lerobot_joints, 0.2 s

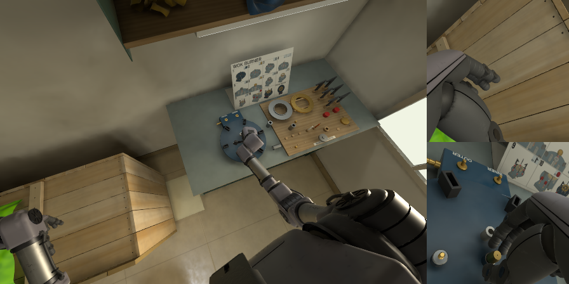R joints -6 7 82 -21 -49 50, 421 -381 62, -1 0 -100, 80 -60 -1, 20, tips 15 29 124, 22 65 126, 5 65 125, -11 40 66, -27 38 60. L joints 12 37 99 23 -105 0, 410 524 292, -54 21 -81, -84 -13 52, 96, tips 15 12 123, 26 -105 124, 5 -106 125, -16 -106 122, -40 -102 103. Torso joints 786. Base. Camera 208 -29 943, 31 -19 -93, -53 -85 0
{"right_j1.pos": -6.1, "right_j2.pos": 7.2, "right_j3.pos": 81.7, "right_j4.pos": -20.7, "right_j5.pos": -48.7, "right_j6.pos": 49.6, "right_grip.pos": 21, "right_thumb_x.pos": 15.2, "right_thumb_y.pos": 29.5, "right_thumb_z.pos": 123.9, "right_index_x.pos": 22.0, "right_index_y.pos": 64.6, "right_index_z.pos": 125.7, "right_middle_x.pos": 5.0, "right_middle_y.pos": 64.7, "right_middle_z.pos": 125.3, "right_ring_x.pos": -11.3, "right_ring_y.pos": 39.9, "right_ring_z.pos": 66.1, "right_little_x.pos": -27.1, "right_little_y.pos": 37.7, "right_little_z.pos": 59.6, "left_j1.pos": 12.0, "left_j2.pos": 37.4, "left_j3.pos": 98.5, "left_j4.pos": 23.4, "left_j5.pos": -105.1, "left_j6.pos": 0.3, "left_grip.pos": 100, "left_thumb_x.pos": 15.0, "left_thumb_y.pos": 12.0, "left_thumb_z.pos": 123.1, "left_index_x.pos": 25.9, "left_index_y.pos": -105.4, "left_index_z.pos": 124.4, "left_middle_x.pos": 5.0, "left_middle_y.pos": -106.2, "left_middle_z.pos": 125.3, "left_ring_x.pos": -16.1, "left_ring_y.pos": -106.4, "left_ring_z.pos": 121.7, "left_little_x.pos": -39.7, "left_little_y.pos": -102.0, "left_little_z.pos": 103.2, "t1.pos": 786.0, "forward.pos": 0.0, "left.pos": 0.0, "turn_left.pos": 0.0}

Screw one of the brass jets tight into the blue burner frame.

{"right_j1.pos": -8.5, "right_j2.pos": 13.5, "right_j3.pos": 86.2, "right_j4.pos": 4.6, "right_j5.pos": -41.7, "right_j6.pos": 14.9, "right_grip.pos": 21, "right_thumb_x.pos": 15.3, "right_thumb_y.pos": 29.5, "right_thumb_z.pos": 123.9, "right_index_x.pos": 21.9, "right_index_y.pos": 64.6, "right_index_z.pos": 125.7, "right_middle_x.pos": 5.0, "right_middle_y.pos": 65.4, "right_middle_z.pos": 124.8, "right_ring_x.pos": -11.4, "right_ring_y.pos": 39.9, "right_ring_z.pos": 66.2, "right_little_x.pos": -27.3, "right_little_y.pos": 37.6, "right_little_z.pos": 59.7, "left_j1.pos": 12.0, "left_j2.pos": 37.4, "left_j3.pos": 98.5, "left_j4.pos": 23.3, "left_j5.pos": -105.0, "left_j6.pos": 0.3, "left_grip.pos": 100, "left_thumb_x.pos": 15.0, "left_thumb_y.pos": 12.0, "left_thumb_z.pos": 123.1, "left_index_x.pos": 25.9, "left_index_y.pos": -105.4, "left_index_z.pos": 124.4, "left_middle_x.pos": 5.0, "left_middle_y.pos": -106.2, "left_middle_z.pos": 125.3, "left_ring_x.pos": -16.1, "left_ring_y.pos": -106.4, "left_ring_z.pos": 121.7, "left_little_x.pos": -39.7, "left_little_y.pos": -102.0, "left_little_z.pos": 103.2, "t1.pos": 786.0, "forward.pos": 0.0, "left.pos": -0.2, "turn_left.pos": 0.0}
